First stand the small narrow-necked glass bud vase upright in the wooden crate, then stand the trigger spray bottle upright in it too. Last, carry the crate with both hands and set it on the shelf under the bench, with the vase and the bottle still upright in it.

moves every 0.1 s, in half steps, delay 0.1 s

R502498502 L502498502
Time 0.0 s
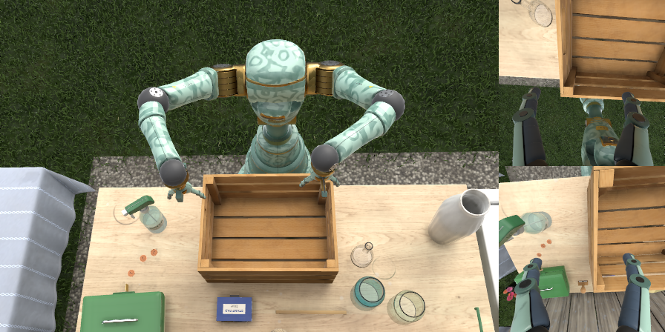C566 R440803360500600500600500499083t500451596i500549597e420771419 L533801366500600500400500501083t500550596i500451597e578769410

L500500504500500502500
L493502505501500508500
L484504504504502516500e500504498
L471504505505502529500e502504498
L461502508506500541500e508506501
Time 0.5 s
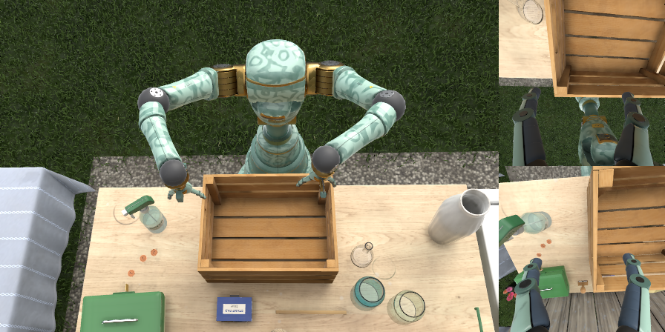C566 R440803360500600500600500499083t500451596i500549597e420771419 L529802367487599503401487502083t500550596i500451597e579770410

L451498509509496553500e512510501
L443488505510492563500e514512501
L440476498511486571500e516514501
L443462489513476580500e518516502
L452446475514466584500e520518504
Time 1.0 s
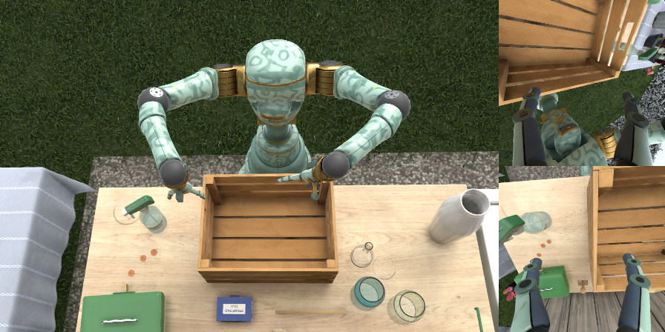C566 R440803360500600500600500499083t500451596i500549597e420771419 L513797366432573506427433488083t500550596i500451597e584772411

L470436455516454586500e522522504
L494434433520440584500e522520506
L524440414527428579500e521518508
L556456401533418571500e523522508
L588486394542410564500e523524508
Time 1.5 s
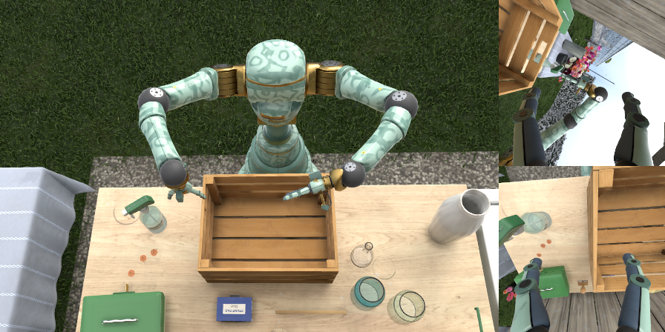C566 R440803360500600500600500499083t500451596i500549597e420771419 L514780345408511461510413451083t500550596i500451597e591777414

L614522398549406553500e523524510
L628556416558408542500e521522510
L634586440567412532500e519518512
R500500504 L631612472574420525500e519520512
L620626503577428517500e517520512
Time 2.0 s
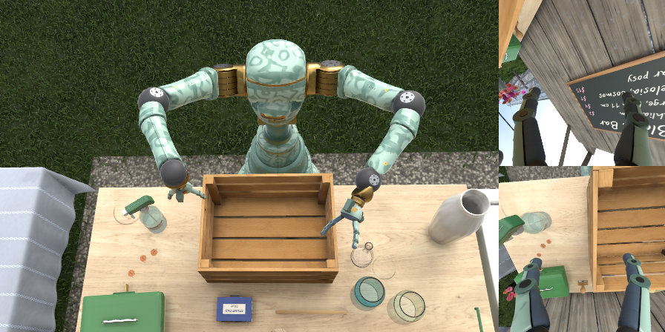C566 R440803360500600500600500499083t500451596i500549597e420771419 L550799324462525411579460455083t500550596i500451597e597783418

L603626532577440513500e515516511
L583616552575452511500e513514511
L564600566570462509500
L548584571562470506500
L534564567554478507500
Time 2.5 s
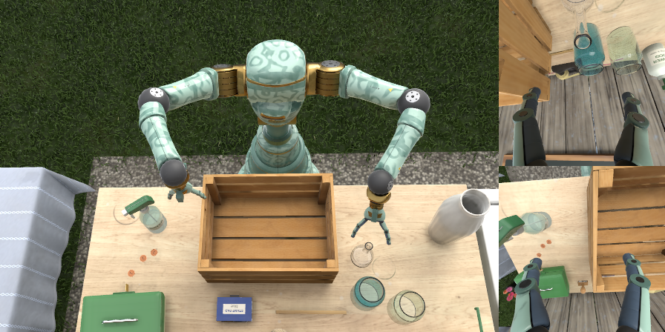C566 R440803360500600500600500499083t500451596i500549597e420771419 L572830338493577437597491478083t500550596i500451597e602787422

L521546558544486506500
L512530543532492505500
L506516527518496504500
L503506512508498501500
L499500506
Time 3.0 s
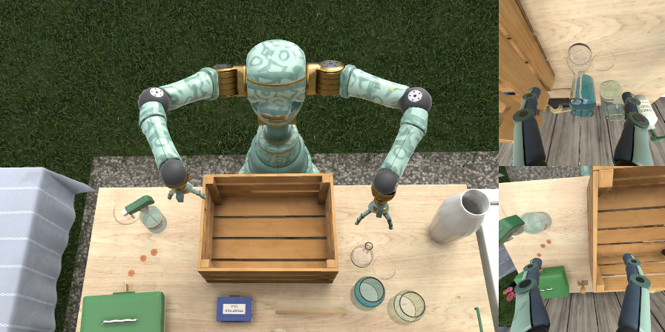C566 R440803360500600500600500499083t500450596i500549597e420771419 L575838348493591459599500485083t500550596i500451597e603789424

hold
hold
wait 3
L500496504
hold
hold
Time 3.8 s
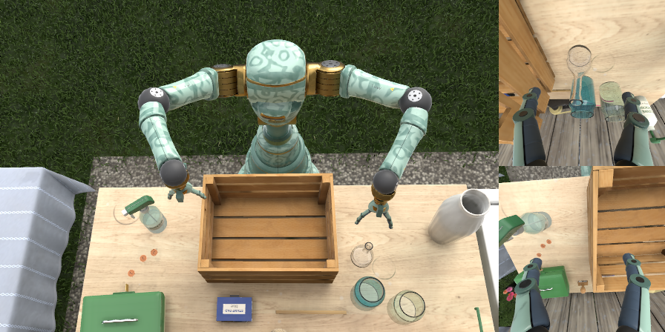C566 R440803360500600500600500499083t500450596i500549597e420771419 L575838349494591459599500485083t500550596i500451597e603789424

hold
R487502507496510500500t500506500i500491500
R471508511490522501500t500512500i500488500
R454514516484536502500t500511500i500489500
R442518519480546504500t500507501i500495501
R434522522477552508500t500516501i500474499
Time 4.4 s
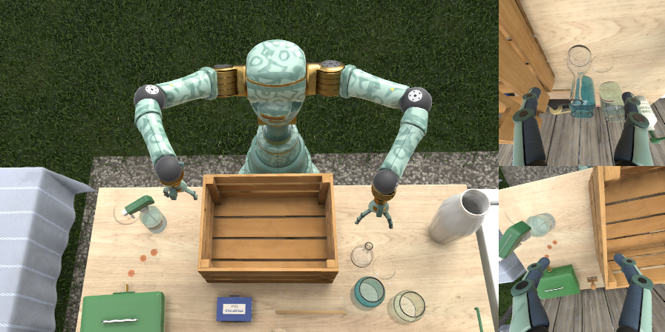C566 R433805362498600491598500478065t500462597i500537597e412774426 L575838349494591459599500485083t500550596i500451597e603789424

R430524522477556510500t500499499i500498499e456540538
R428524521477560512500t500497499e461546534
R428524521479560514500t500495499
R436522520482554516500
R444520519486548517500
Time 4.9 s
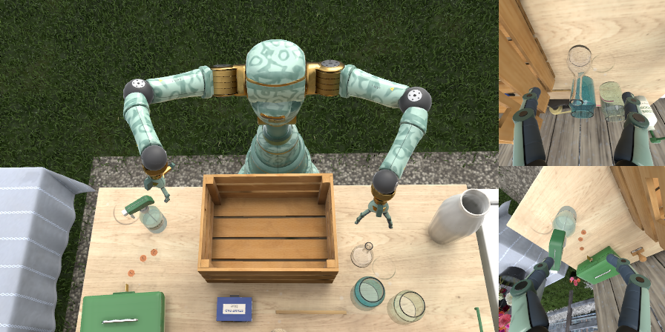C566 R413812367478595477573500431058t500464597i500533597e402784436 L575838349494591459599500485083t500550596i500451597e603789424

R456514514489536513500e489524509 L500498502
R471508509493524509500
R485504507498512504500
hold
hold
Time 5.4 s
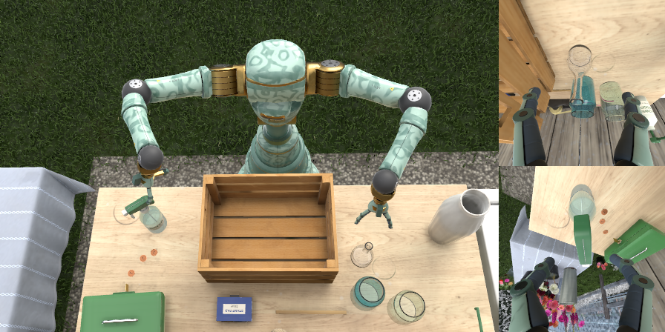C566 R404815369464591477554500416059t500465597i500535596e401787438 L575837349494591459599500485083t500550596i500451597e603789424

hold
hold
hold
R502498504
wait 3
R496516498500498500500t500505499i500495500 L498512498
R493534493500494500500 L495530491e494516483
R489544491t500504500 L490548481e488522475
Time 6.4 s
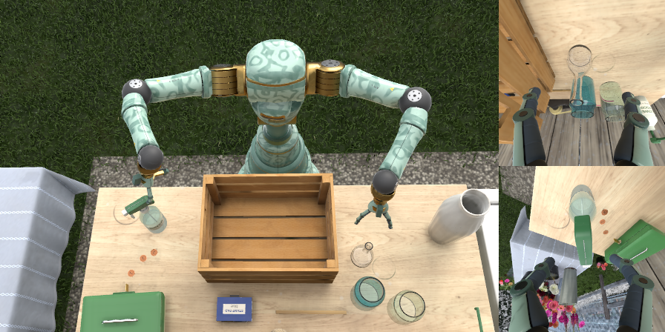C566 R404818368465591477555500416054t500467596i500533596e400789438 L575840348494591459599500485083t500550596i500451597e603790422

R487544491t500499500 L488560475t500498500i500502500
R485538491t500505500i500488499 L491570471t500493502i500511503
R488530495t500501500i500499500 L493574469t500499500i500501500
R494516499500498500500t500508500i500488499 L493572471i500499499
Rt500499500i500505500 L494564473t500502499
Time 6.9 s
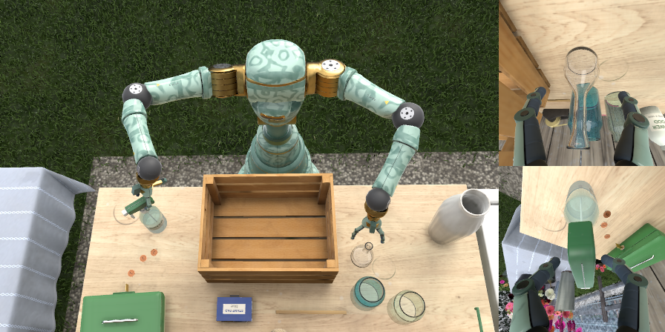C566 R400828366465591477556500417043t500472596i500525596e400791438 L572858340494591459599500485080t500546597i500456598e596798412

L498550478
R502498502i500507501 L498538484
L499530490
L499524492
L498514496
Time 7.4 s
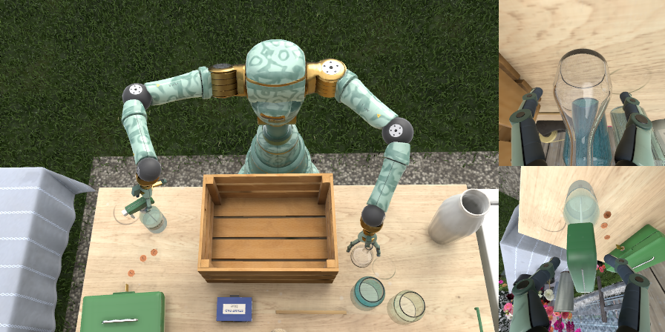C566 R400828365465591476557500418047t500471596i500529597e400791438 L571870334494591459599500485083t500547597i500453597e591804407

hold
L502498502
Rt500505500i500495500 Lt500496500i500506500
Lt500495500
Rt500505500i500495500 Lt500495500i500505500
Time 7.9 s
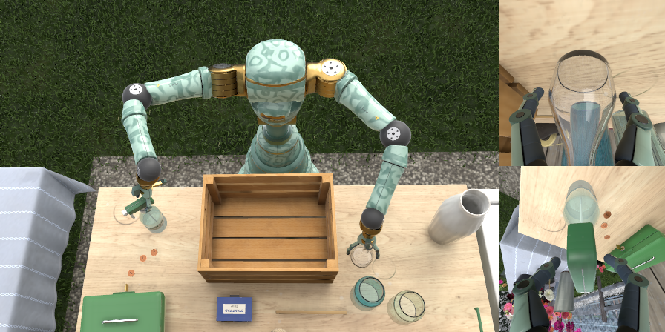C566 R400828366465591476557500418041t500474596i500526597e400791438 L571871334494591459599500485076t500544597i500457597e591805407

Rt500505500i500495500 Lt500496500i500505500
Rt500505500i500495500 Li500505500
Rt500505500i500495500 Lt500498500i500505500
Rt500505500i500494500 Lt500498500i500505500
Rt500505500i500494500 Lt500497500i500505500
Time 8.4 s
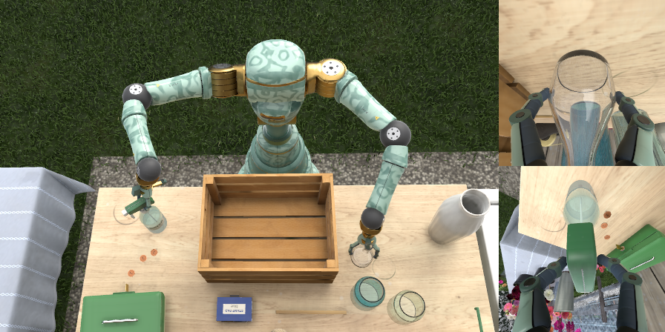C566 R400828365465591476557500418027t500481596i500520597e400791438 L571871334494591459599500485065t500539597i500464597e591805407

Rt500505500i500494500 Lt500497500i500506500
Rt500505500i500494500 Li500500501
Rt500501500i500497499 Lt500491501i500516500
Rt500510496i500483493 Lt500480499i500531494
Rt500519491i500471484 Lt500472496i500541487
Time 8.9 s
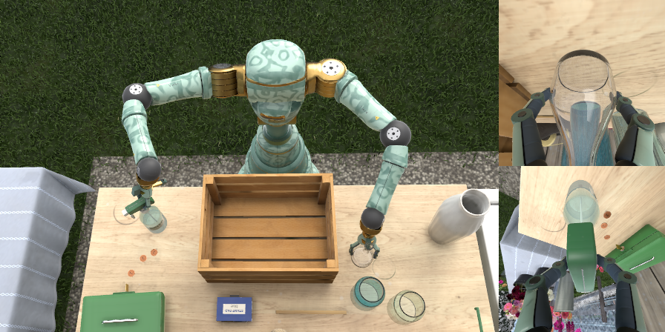C566 R400828365465591476557500418020t500485597i500516597e400791438 L571871334494591459599500485060t500537597i500467597e591805407

Rt500524486i500466477 Lt500472496
Ri500467479 Lt500470494i500540486
Ri500467478
hold
hold
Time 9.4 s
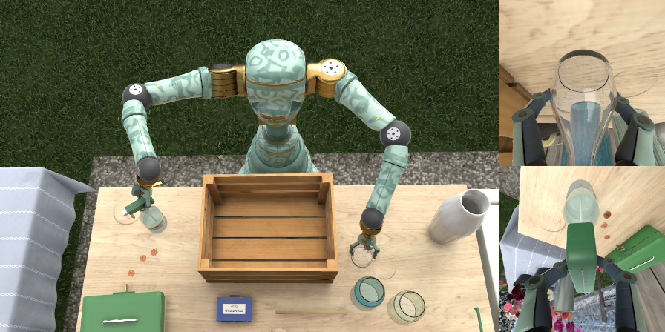C566 R400828365465591476557500418018t500486596i500515596e400791438 L571871334494591459599500485058t500536596i500467597e591805407

hold
R502480502 L500482502e496486498
R502462502 L500462502
R502440504 L500440504
R502422504 L502424504
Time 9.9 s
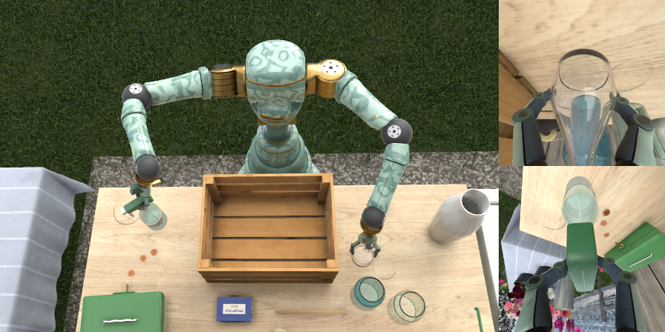C566 R400821365465591476557500418018t500486596i500515596e400790437 L571864334494591459599500485057t500536596i500467597e592801408

R502416504 L502418504
R502422502 L502424504
R502440502 L500440502
R502458502 L500458502
R502478502 L500478502
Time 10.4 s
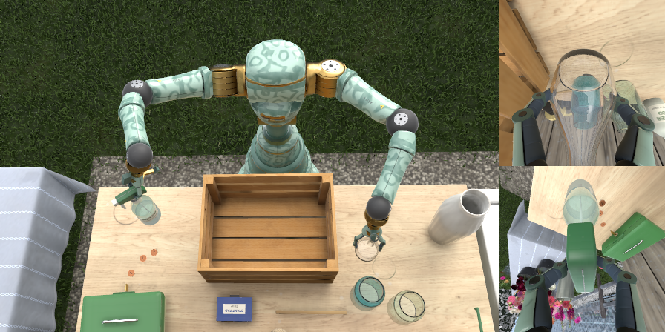C566 R400804365465591476557500418018t500486596i500515597e403784435 L571847334494591459599500485057t500536596i500467597e594794411

R502492504
L502498504
hold
L502496504
L500482504e494488497
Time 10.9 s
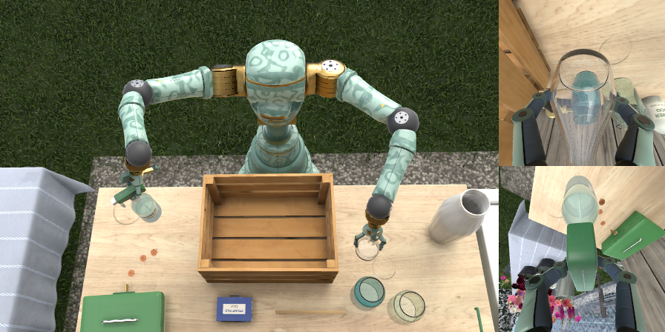C566 R400803366465591476557500418018t500486596i500515596e403783435 L571846334494591459599500485057t500536596i500467597e594794411

L498462504
L494438503
L491420505498498500500
L485406505
L479400508500496500500e480456496
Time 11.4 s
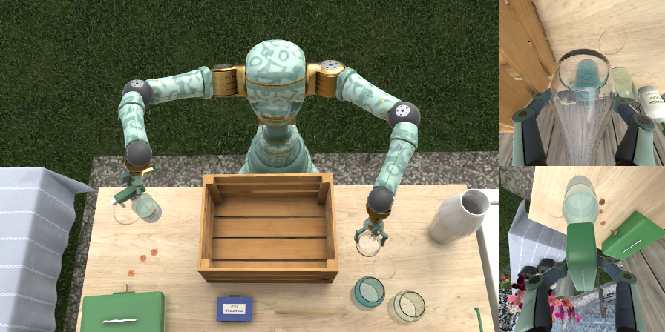C566 R400803366465591476557500418018t500486596i500515597e403783435 L568826334494591458599500486057t500536596i500467597e593787412

L457408512500492500500e472452493
L434424516500488500500e465456489
L416450520500486500500e459464484
L403474523500484502500e454470480
L397490524500484502500e446470477
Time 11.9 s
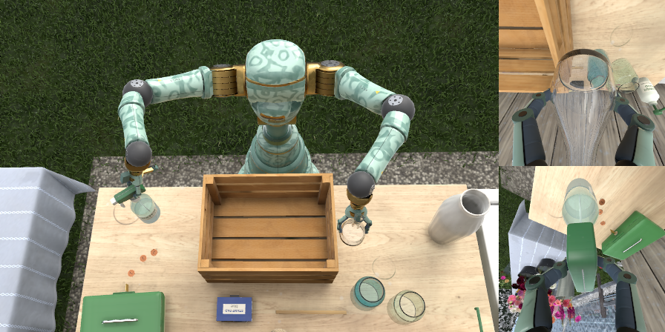C566 R400804366465591476557500418018t500486596i500515596e403783435 L550812338499591458600500497057t500536596i500467597e585775410

L397496524500484500500
L397500524500484500500
L399504523500484500500
L410528522500484500500
L424554519500486502500e438506474
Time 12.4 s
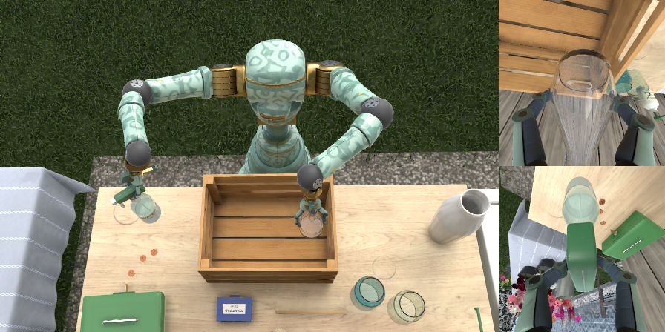C566 R400804366465591476557500418018t500486596i500515596e403783435 L522815343506591458599499512057t500536596i500467597e568770403

L455580512500492502500
L483596506
L500602504
L504602504e484546474
L502602504e482548476
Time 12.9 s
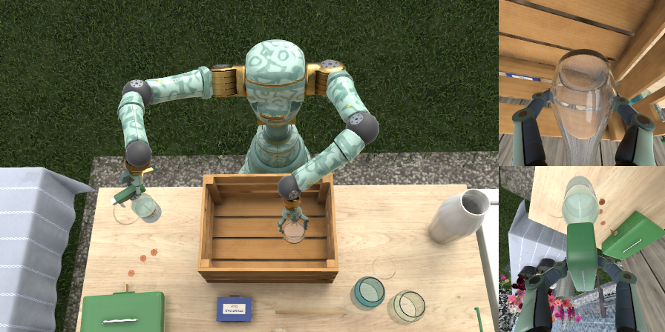C566 R400803365465591476557500418018t500486596i500515596e403783435 L516841345507591458599500516057t500536596i500467597e562779397

L502600504e488560477
L504586502e494566479
L504570502
L504552502
L502538504
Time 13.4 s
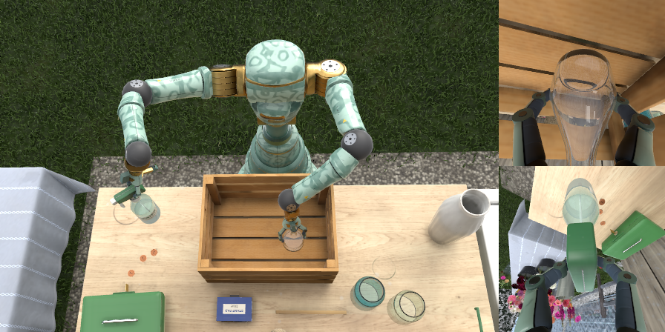C566 R400803365465591476557500418018t500486596i500515596e403783435 L516863345507591458599500516057t500536596i500467597e560793393

L502530504
L502524502e496526496
L502512502e500520496
hold
L504500504
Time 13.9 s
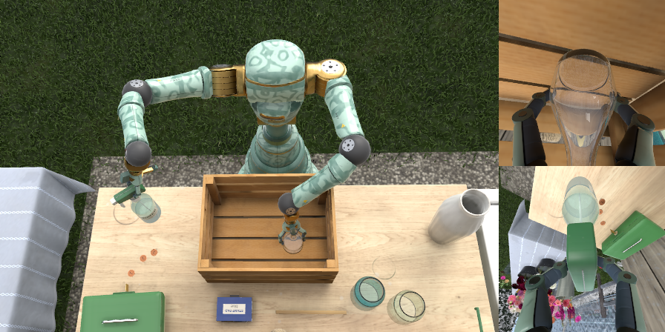C566 R400803366465591476557500418018t500486596i500515597e403783435 L515868345507591458599500516057t500536596i500467597e560797392

hold
L502500502t500478498i500532492
Lt500492500i500512499
Lt500501500i500499500
Lt500503500i500497500
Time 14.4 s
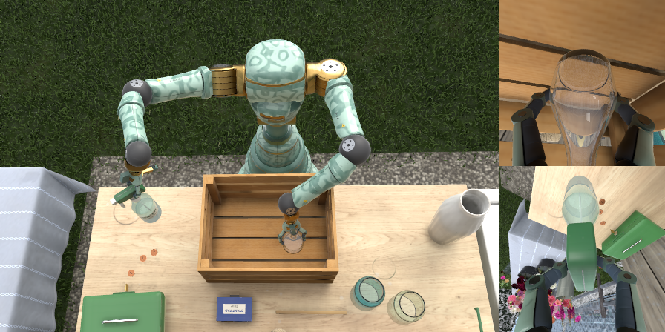C566 R400803366465591476557500418018t500486596i500515596e403783435 L515868345507591458599500516060t500537596i500466597e560798392

Lt500505500i500495501
Lt500511499i500488500
Lt500508500i500491500
Lt500504500
hold
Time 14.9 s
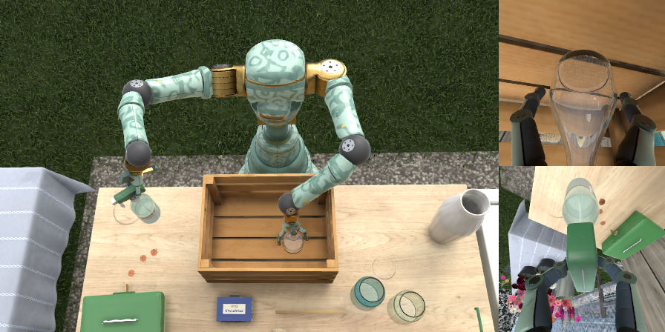C566 R400803366465591476557500418018t500486596i500515596e403783435 L515868345507591458599500516081t500547596i500455597e560798392

Lt500499500
L502496504t500499500
L501484510
L500470516
L500466518
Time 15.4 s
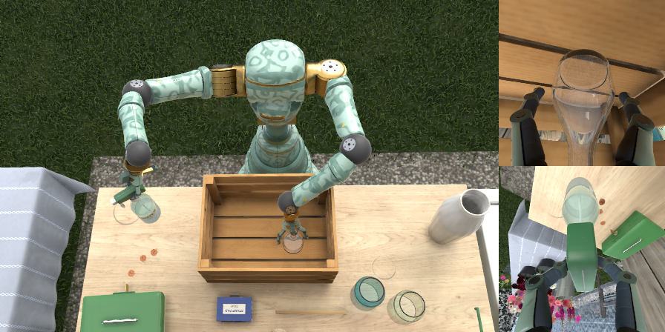C566 R400803366465591476557500418018t500486596i500515596e403783435 L515865346507591458599500516080t500546596i500455597e561795392

L500468516
L501480510
hold
hold
hold
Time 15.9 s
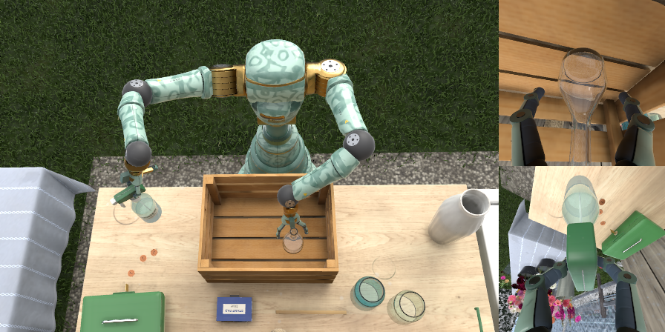C566 R400803366465591476557500418018t500486596i500515597e403783435 L515861348507591458599500516080t500546596i500455597e562793393

hold
hold
L504500502
hold
hold
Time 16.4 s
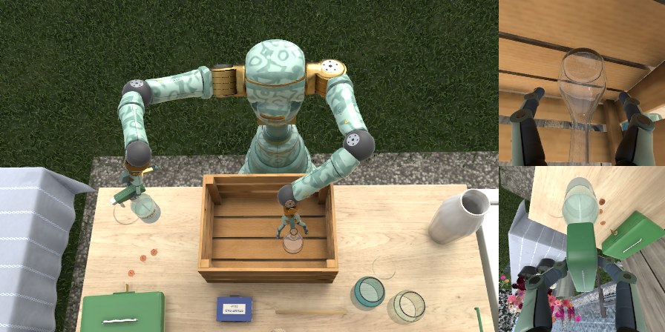C566 R400803366465591476557500418018t500486596i500515596e403783435 L515861348507591458599500516080t500546596i500455597e562793393

hold
R504492502 L504496504
R504484502e501502490 L504486504e506508501
R504470504e499498488 L502472502e512508501
R502460504e499486488 L502462502e512500501
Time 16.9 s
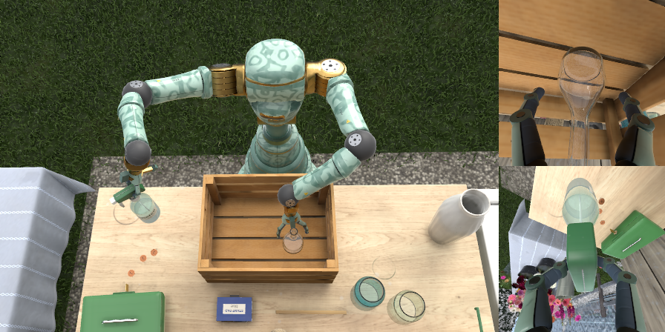C566 R400799366465591476557500418018t500486596i500515596e403783434 L515857348507591458599500516080t500546596i500455597e564793393

R502450504498500502500e501476488 L504452502e510490503
R502446504e503472486 L504446502e508484503
R504452502e505470488 L502452502e504482502
R504460502e505472488 L502462502e500484502
R502462502e503474490 L502466502e500484502
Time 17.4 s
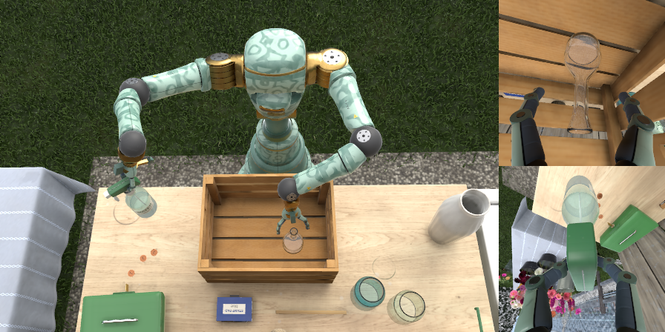C566 R400787366465590476557500418018t500486596i500515596e403776432 L515845348507591458599500516080t500546596i500455597e566789394

R502460502e503468490 L502462502e500480502
R504456504e503464492 L502458502e500478502
R504452504e505464490 L504456504e500476502
R504458502e505468488 L504460504e498478502
R504460502500500500500e505470490 L502462502e498480502
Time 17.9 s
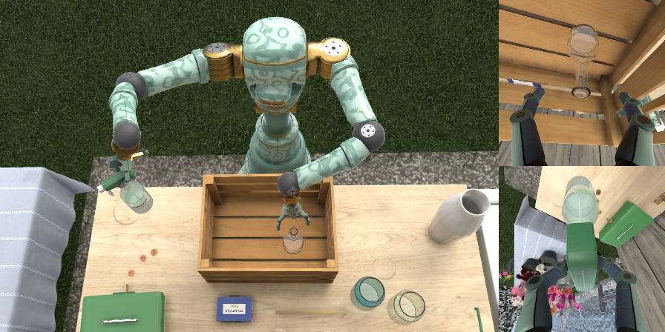C566 R400777366465590476557500418018t500486596i500515597e403768431 L515835348507591458599500516080t500546596i500455597e567782395

R504462502e505472490 L502464502e496482502
R504462502e505472490 L502464502e498482502
R504466504e505474490 L504466502e496482502
R504466504e505478490 L504468504e496486502
R504466502e505478488 L502468502e496488504
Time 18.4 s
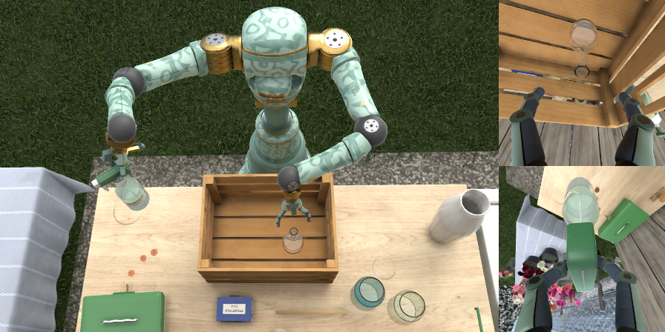C566 R400768366465590476557500418018t500486596i500515596e404761430 L515826348507591458599500516080t500546596i500455597e568777396

R502468502e503476490 L502470502e494488503
R502476502e503482492 L502478502e494494503
R504488504e503498490 L504490504e498508504
Le498512502
hold
